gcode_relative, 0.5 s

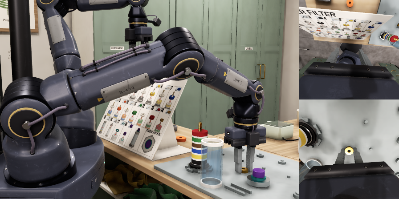R 587 47 26, 0 0 -100, 94 34 0, 26. L 270 300 323, 0 0 -100, 58 -81 0, 62. Base. Camera 324 -890 365, -1 99 -15, 100 1 0

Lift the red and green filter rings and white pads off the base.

T1 G91 G1 X0.0 Y-0.6 Z0.3 A0.0 B0.0 C0.0 S40.3
